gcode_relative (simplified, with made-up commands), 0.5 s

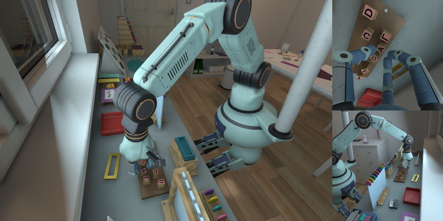R 452 345 63, -1 0 -100, 97 23 -1, 18, tips 0 -34 147, 8 4 147, -8 4 147. Camera 423 643 515, -11 -80 -59, -99 8 8

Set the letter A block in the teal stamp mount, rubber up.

G91 G1 X-0.1 Y-1.3 Z-16.8 A0.0 B0.0 C0.5 S17.6
